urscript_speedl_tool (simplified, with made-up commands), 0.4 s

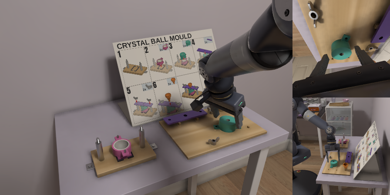R 241 401 588, 33 91 26, -62 0 78, 73. Camera 450, -2 47 88, 100 5 0

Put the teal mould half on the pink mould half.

speedl(in_tool([0.000, 0.000, 0.036, -0.01, -0.01, 0.00]), a=5)
rq_move(87)
